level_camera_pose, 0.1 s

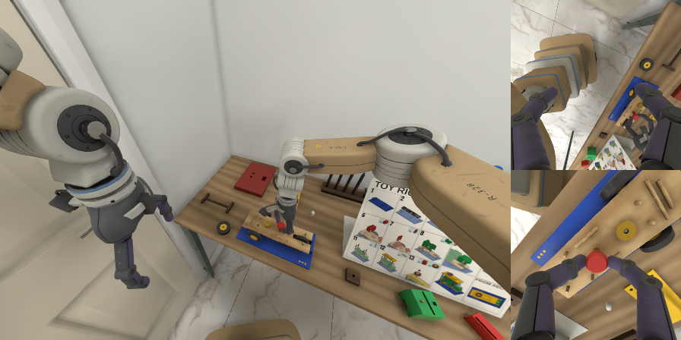R 94 549 328, 0 100 0, -37 0 93, 23, tips 0 -19 145, 0 21 146. L -179 306 145, 0 100 1, -4 -1 100, 100, tips 0 59 146, 0 -58 146. Base. Head -7 41. Camera 1401, 0 66 75, 100 0 0
R523637332500600500463500593023t500500500i500500500 L455576286500600501496499600100t500500500i500500500 B500500500 E500500

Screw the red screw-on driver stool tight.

R524637332500600501459499591027t500497500i500503500
